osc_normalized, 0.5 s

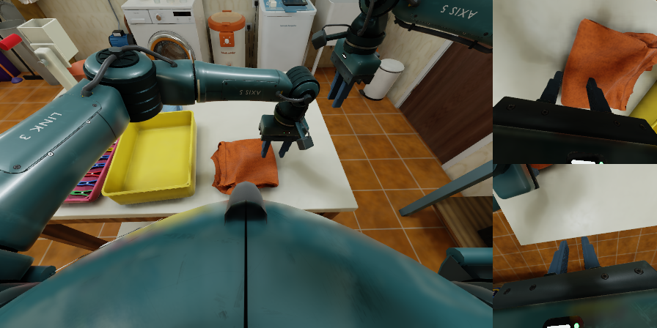R 514 -231 1061, 1 1 -100, 100 10 1, 24. L 435 -78 935, -2 14 -99, -11 98 14, 44. Base. Head 0 55. Camera 101 0 1355, 57 0 -82, 0 -100 0

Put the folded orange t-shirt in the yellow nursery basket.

[-0.049, -0.075, 0.017, 0.004, -0.005, 0.233, 0.57, 0.002, 0.002, -0.157, 0.000, 0.000, 0.000, 0.21, 0.000, 0.000, 0.000, 0.000, 0.000]
